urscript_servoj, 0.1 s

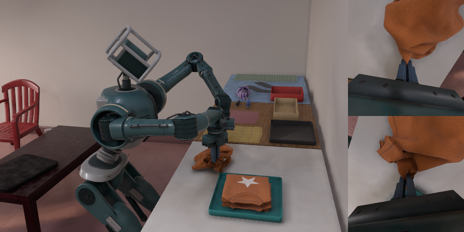R joints 97 12 -99 95 -84 82 -58, 414 21 69, 0 0 -100, 63 78 0, 5. L joints -50 139 37 114 111 -58 -38, 418 227 67, 1 -1 -100, -100 0 -1, 3. Torso joints 267. Base. Camera 668 -1529 781, -26 92 -31, 97 26 -3
servoj([1.6992, 0.2007, -1.7336, 1.6636, -1.4617, 1.4235, -1.0142]) # right
rq_move(242) # right
servoj([-0.8704, 2.4207, 0.6428, 1.9868, 1.9303, -1.0099, -0.6552]) # left
rq_move(248) # left
set_torso([0.267])
set_base([0.000, 0.000, 0.0000])

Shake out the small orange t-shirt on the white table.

servoj([1.7382, 0.2094, -1.7049, 1.6749, -1.4221, 1.4569, -0.9168]) # right
rq_move(239) # right
servoj([-0.8066, 2.3786, 0.6465, 1.9974, 1.9652, -1.0726, -0.6943]) # left
rq_move(254) # left
set_base([0.000, 0.000, -0.0001])
